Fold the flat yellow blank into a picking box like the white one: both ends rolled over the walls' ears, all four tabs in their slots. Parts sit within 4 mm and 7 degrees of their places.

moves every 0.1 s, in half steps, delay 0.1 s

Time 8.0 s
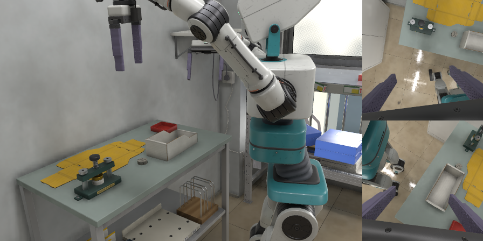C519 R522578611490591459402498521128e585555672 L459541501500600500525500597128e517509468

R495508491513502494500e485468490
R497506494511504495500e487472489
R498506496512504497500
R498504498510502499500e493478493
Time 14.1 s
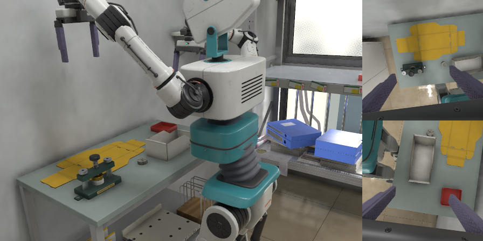C519 R502580632485597479418500558128e578544667 L407541552500600500558500582128e450509502

hold
R483508492498500502460 L502516504500490500500
R462516482496500502460 L505534507500478500500e487510475
R445524476494500503460 L505546509502472500500
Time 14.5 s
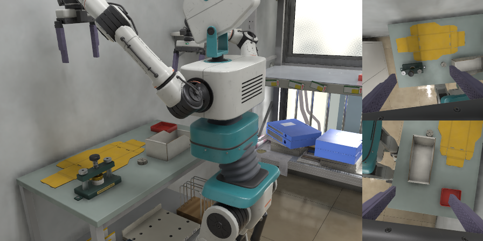C519 R500581632485596478418500558128e577544667 L407542552500600500555500583128e450509501

R437528473494502505460 L505552509502468500500
R434530471495502507460 L509552511502466500500
R432530471493500507460 L510552513502466500500
R432530471493500505460 L508554513502466500500e488512481
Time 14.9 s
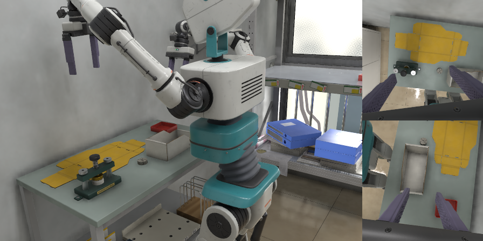C519 R487587626482595474419500558052e567543667 L409553555500600501534499594128e447511494

R430530472493502505467 L508556513502466500500e486516483
R432530469493502507500e453504493 L507554511502466500500e486516485
R432530469493500507500e453504493 L509552511502466500500e482520486
R432530471495500507500 L509552511502466500500e485518488
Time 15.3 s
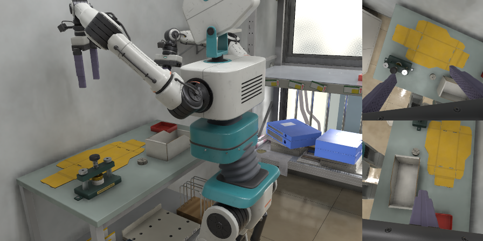C519 R472594619479593469419501559000e555544666 L411566558499600502508498600128e444514491

R432530471495502507500 L507554511502466500500e485518492
R432528471493502507500 L508554513502466500500e481520494
R432530471493502507500 L508554513502466500500e483518496
R432532471493502507500 L507554511502466500500e483522496
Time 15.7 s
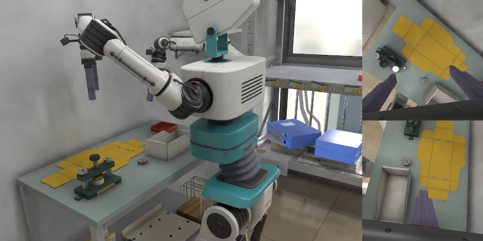C519 R457600613475590465419501559000e543547663 L413578560498600503481497598128e441518489

R432530471493500507500 L507554511502466500500e484522498
R432528471495500507500 L510552513502466500500
R432530471495502507500 L510552513502466500500e486516504
R434532469493502507500 L509554511502466500500e482524504
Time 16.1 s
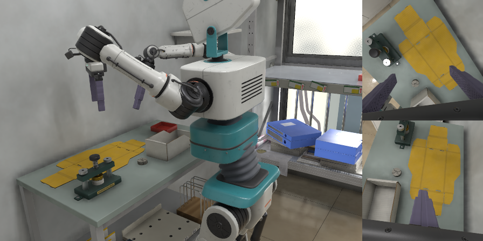C519 R441607606471587460419500559000e531551659 L414590563497600503456496590128e438522489

R434532471493502507500 L507554511502466500500
R436536471495502507500 L508556513502466500500
R442544470495500507500 L510560513502468500500e487520512
R450554471493500507500 L511574511502470502500e479534510
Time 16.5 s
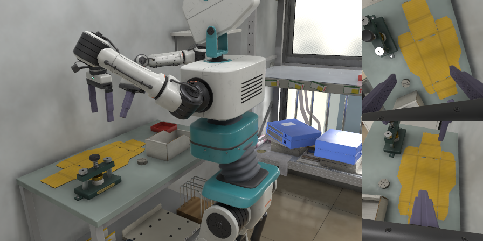C519 R427615599467584456420500560000e520558653 L416602566496600504434495575128e435526490

R459560472493502505500 L513590511502474500500e479534514
R469566475494502505500 L515596510502484500500e478540517
R477570476495500507500 L517598508500494500500e476550515
R481572476 L519600506500498500500
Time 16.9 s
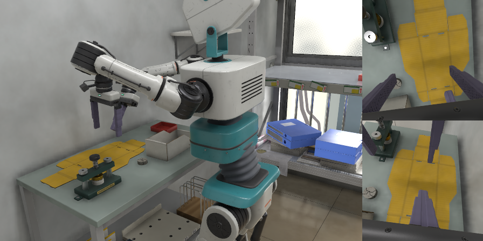C519 R417628593464580452420501560000e513568647 L419621568495600504421494561128e430534494

R482568480496500504500 L517596504
R486554483496500504500 L514580502e483546512
R491538489496502502500 L510560503e485546506
R495520493 L506532501
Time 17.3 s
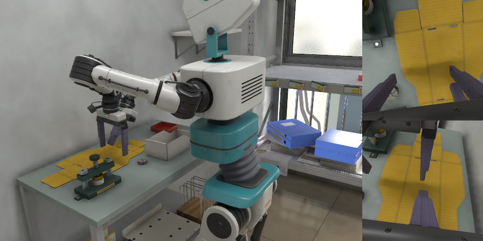C519 R414643588462577449420500560000e511578643 L423642569495600503420494560128e426544498

hold
hold
hold
R498516498 L498516500
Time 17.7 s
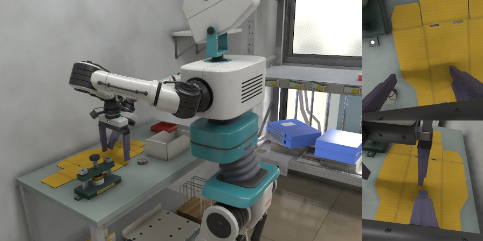C519 R413645587461577449420500561000e510580642 L424646569495600503420494560128e425548499

R498532496 L498534500
R500534496 L500538498
R500526498 L500528500
R500522500 L498516502
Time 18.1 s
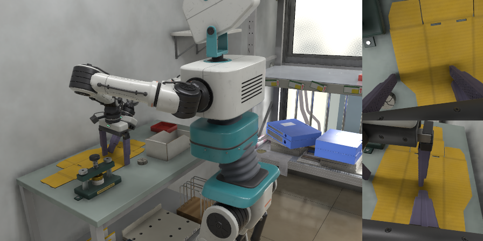C519 R413651587461577449420500561000e510583641 L423652569495600503421494560128e424550500

R502526500 L494506505
R502528500 L489506507
R504528498 L483506512
R506528497 L479504514
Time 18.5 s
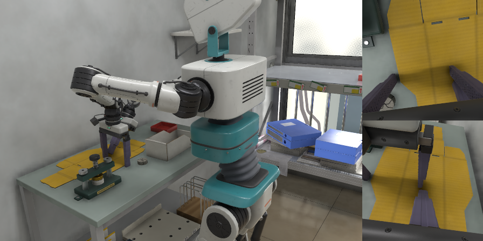C519 R413651587460576448421499561000e510584641 L423653569496600503421495561128e424552501

R509528495 L481502514
L487500510
L487498510
L487494510
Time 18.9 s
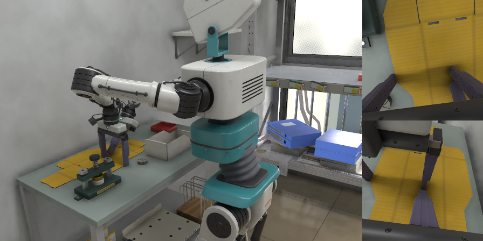C519 R413651587459575449421499561000e511584641 L422653571497600502421497561128e424553502

L487488510
R509528493 L487484510
L487478510
L487474510
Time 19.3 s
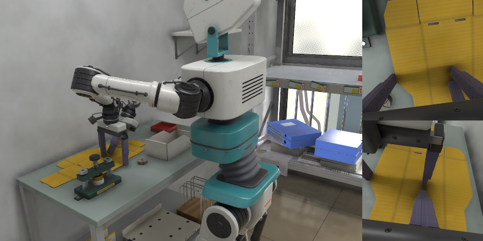C519 R413651587459575449421498561000e511584642 L421652571496600502421496561128e424552502

L485470512
L483470514
L481470514
R507528493 L485476512
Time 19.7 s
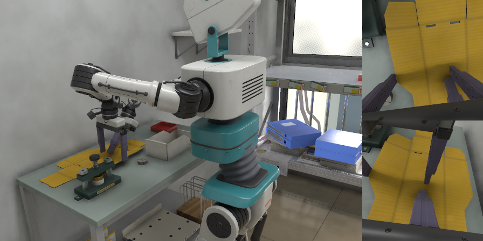C519 R413651587459575449421498562000e511584642 L421647571496600502421496561128e424550501

L493488507
R504528496 L509500493e503488488
R502528498 L526514477e502490482
R502528500 L520528482
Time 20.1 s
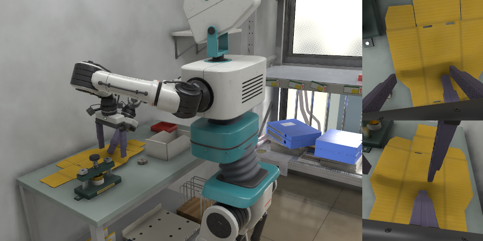C519 R413651587459575448421499561000e510584641 L421644572495600503421494561128e425548500

L507542493
L500542500
L496532502
L491518505
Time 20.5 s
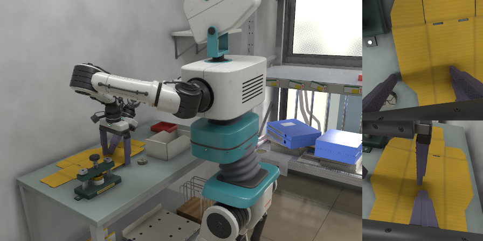C519 R413651587460575448421500561000e510584641 L424651569495600504421494560128e424550500

L487508508
R504528496 L483504512
R507528495 L479500514
L487494510
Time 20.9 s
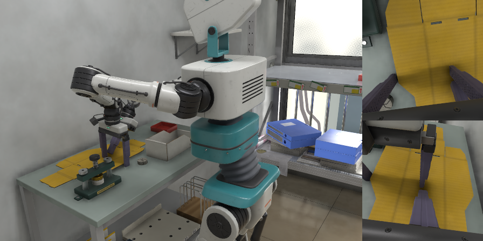C519 R413651587460575448421499561000e510584641 L422653570496600503421495560128e424552501

L491486505
R507528493 L491476505
L489470507
L487466510
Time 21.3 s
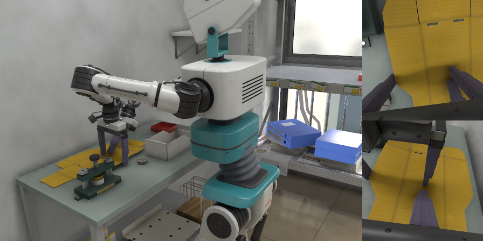C519 R413651587459575449421499561000e510584641 L421650571496600503420495560128e424551501

L483464510
L481464512504500500500
L481466512508500497500
L478468515514500496500
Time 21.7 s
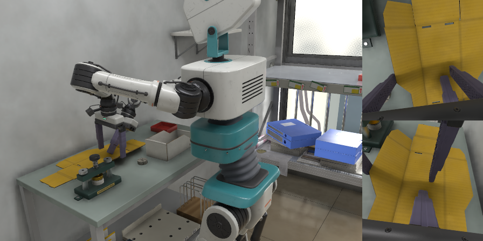C519 R413651587459575449421499561000e510584641 L419643573496600504421494560128e425549500

R507528495 L476470515520498498500e500494466
R506528495 L472474517524498495500
L470478520523500493500
R504528496 L464482522518498498500
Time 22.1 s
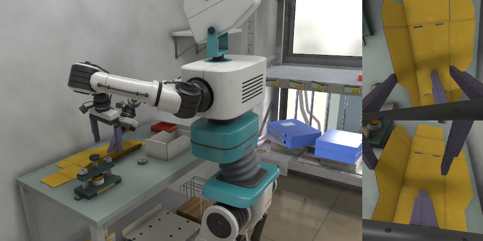C519 R413651587459575449421499561000e510584641 L415637576499599517420489559128e425548493

R504528498 L459488525512498503500
R504528498502498496500 L455500531
L451508534
R502528498 L452512536
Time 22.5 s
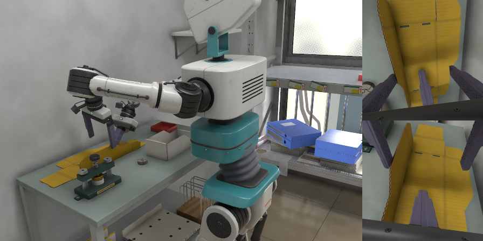C519 R413651587459575448421499561000e510584641 L408634581499596526419484557128e424551492

L455516531
L466518524500500500500
L478510517498502496500
L487484510495502493500
